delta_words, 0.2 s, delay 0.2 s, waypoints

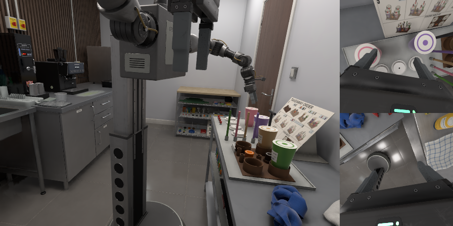R 39 2 321, 0 100 0, -40 0 -92, 110. L 602 240 1264, 31 93 -21, -54 -1 -84, 100. Base. Camera 463, 1 27 96, 100 -5 0

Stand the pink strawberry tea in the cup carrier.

R near 1 L right 17 down 17 away 84 cw 14 B500500501
